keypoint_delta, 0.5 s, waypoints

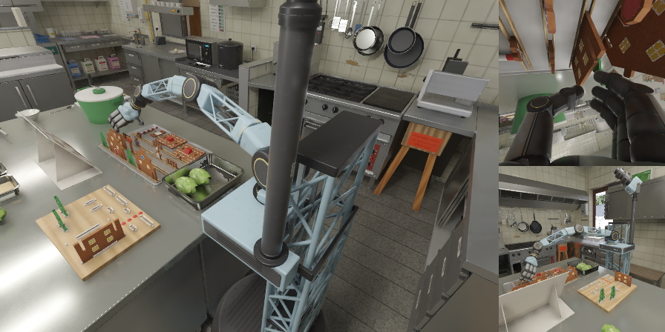R -733 656 1337, -70 71 10, -40 -28 -87, 14, tips 0 -8 172, 30 29 178, 0 29 178, -30 28 178. Base. Camera 794, 2 57 82, 100 -3 0

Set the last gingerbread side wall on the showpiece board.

R500500500498499496502501504t500512494i500513501m500513501r500513501 B500500500
